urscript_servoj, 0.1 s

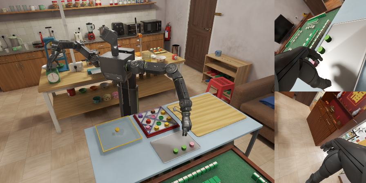R joints 52 117 -29 118 109 -69 13, 359 -439 400, 0 0 -100, 100 0 0, 81, tips 13 -10 103, 18 89 104, 3 90 105, -11 90 102, -24 88 86. L joints 63 100 -102 71 132 -22 -31, 323 708 64, -1 -1 -100, -92 -39 1, 52, tips 12 -7 105, 20 -72 106, 5 -71 106, -9 -34 56, -18 -33 50. Torso joints 732. Base. Camera 1255 842 934, -76 -40 -50, -45 89 -4
servoj([0.9146, 2.0462, -0.5054, 2.0525, 1.9086, -1.1960, 0.2317]) # right
rq_move(0) # right
set_thumb([0.013, -0.010, 0.103]) # right
set_index([0.018, 0.089, 0.104]) # right
set_middle([0.003, 0.090, 0.105]) # right
set_ring([-0.011, 0.090, 0.102]) # right
set_little([-0.024, 0.088, 0.086]) # right
servoj([1.0973, 1.7434, -1.7791, 1.2366, 2.2994, -0.3760, -0.5409]) # left
rq_move(90) # left
set_thumb([0.012, -0.007, 0.105]) # left
set_index([0.020, -0.072, 0.106]) # left
set_middle([0.005, -0.071, 0.106]) # left
set_ring([-0.009, -0.034, 0.056]) # left
set_little([-0.018, -0.033, 0.050]) # left
set_torso([0.732])
set_base([0.000, 0.000, 0.0000])

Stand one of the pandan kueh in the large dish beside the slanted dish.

servoj([0.9135, 2.0457, -0.5043, 2.0519, 1.9086, -1.1969, 0.2318]) # right
servoj([1.0101, 1.5156, -1.6057, 0.9935, 1.8792, -0.4227, 0.0306]) # left
rq_move(89) # left
set_thumb([0.013, -0.006, 0.105]) # left
set_middle([0.005, -0.072, 0.106]) # left
set_little([-0.018, -0.033, 0.049]) # left
set_base([0.000, 0.000, 0.0001])
